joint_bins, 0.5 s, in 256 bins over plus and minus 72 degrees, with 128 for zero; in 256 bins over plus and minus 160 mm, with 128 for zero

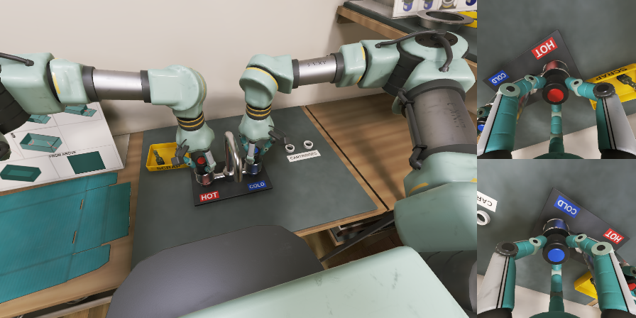R joints 101 37 -104 112 -113 95 135, 455 -160 1010, 0 1 -100, 0 100 1, 33, tips 0 -25 146, 21 12 146, -21 12 146. L joints 102 13 -105 100 127 -91 22, 455 1 1012, 0 0 -100, 0 100 0, 34, tips 0 24 146, 22 -14 146, -22 -12 146. Torso joints 416. Base. Head -14 51. Camera 101 -20 1446, 61 -16 -78, -25 -97 0

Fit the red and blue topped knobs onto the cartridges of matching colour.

128 128 128 128 128 128 128 66 128 114 134 145 139 137 111 138 136 128 128 128 128 128 128 128 68 128 143 134 148 117 138 111 119 136 128 128 128 128 128 128
